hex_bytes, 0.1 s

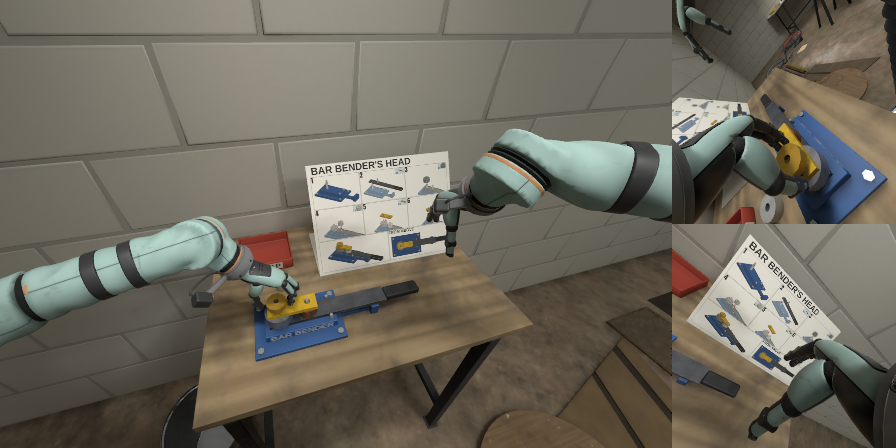R 197 305 369, 0 100 0, -1 0 100, 81, tips 13 -10 103, 18 89 104, 3 90 105. L -126 451 319, -1 100 1, -97 -1 -24, 47, tips 13 -10 105, 17 -69 106, 4 -69 106. Base. Camera 548, 0 61 79, 100 0 0

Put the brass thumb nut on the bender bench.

8008008008008008000008008008008008008008008008008008008007FC803AA46DD7FE7F1800800800800806811800800800800
